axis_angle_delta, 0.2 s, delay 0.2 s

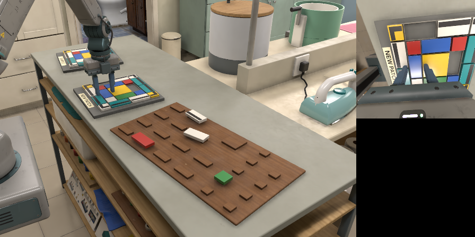R 452 355 34, 0 -1 -100, 100 4 0, 43. Base. Camera 158 -732 561, 41 76 -51, 88 -48 0

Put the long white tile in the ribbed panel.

position: 0.4 -1.2 2.0; rotation: 0.01 -0.67 0.75 0.7; gripper: 4.3
base: 0.0 0.0 0.0
